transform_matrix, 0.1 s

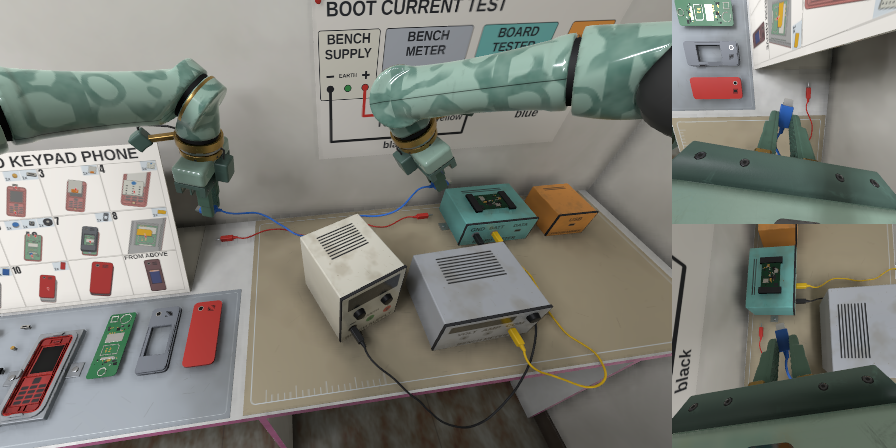R 587 -238 1021, 14 -51 -85, -96 -28 1, 16. L 583 188 994, 2 18 -98, 98 -19 -1, 16. Base. Head -5 46. Camera 146 -7 1378, 69 -6 -72, -9 -100 0
right matrix: 0.237 -0.961 0.140 0.587 -0.813 -0.275 -0.512 -0.238 0.531 0.008 -0.847 1.021; gripper: 0.016
left matrix: 0.187 0.982 0.025 0.583 0.966 -0.188 0.175 0.188 0.177 -0.009 -0.984 0.994; gripper: 0.016
base: 0.000 0.000 0.000
head: -0.089 0.801

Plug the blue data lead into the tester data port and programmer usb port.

right matrix: 0.355 -0.910 0.213 0.578 -0.765 -0.414 -0.493 -0.199 0.537 0.012 -0.843 1.062; gripper: 0.000
left matrix: 0.221 0.975 0.030 0.579 0.959 -0.223 0.174 0.182 0.177 -0.009 -0.984 1.042; gripper: 0.000
head: -0.091 0.802
